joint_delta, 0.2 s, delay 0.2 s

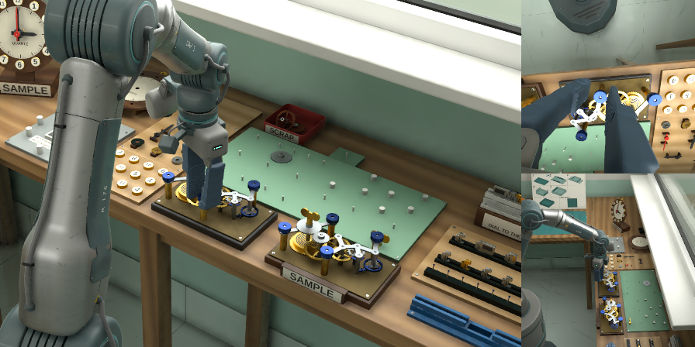R joints -1 19 109 0 52 38, 520 14 56, 0 0 -100, 59 80 0, 30. Torso joints 25. Base. Camera -617 -438 934, 79 24 -56, 32 -95 5

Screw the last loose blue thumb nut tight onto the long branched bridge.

R514517473498508487500 B500500500
